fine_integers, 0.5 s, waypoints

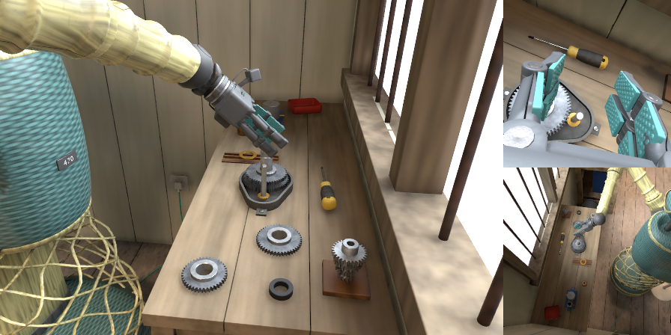R 660 127 162, 68 25 -69, 33 -94 -1, 59. Camera 856 -630 521, -27 83 -49, 95 31 0
65962,12709,16164,-27242,-4662,-11717,5937

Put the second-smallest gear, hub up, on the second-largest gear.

71887,-673,7439,-27736,-4021,-11563,5936
